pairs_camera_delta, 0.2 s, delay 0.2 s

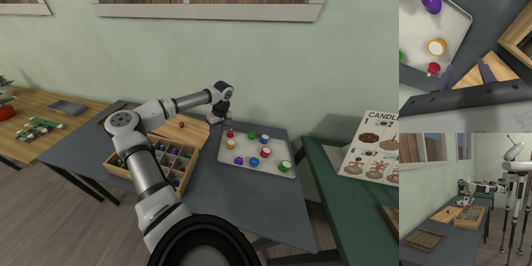R 88 -1 673, -1 72 69, -89 31 -34, 53. Base. Camera 582, 0 -72 -70

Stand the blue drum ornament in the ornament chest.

position x=+101 y=-10 z=+10 rotation rx=+0.4 ry=+0.4 rz=+0.4 | base forward=+0 left=+0 turn_left=+0.0
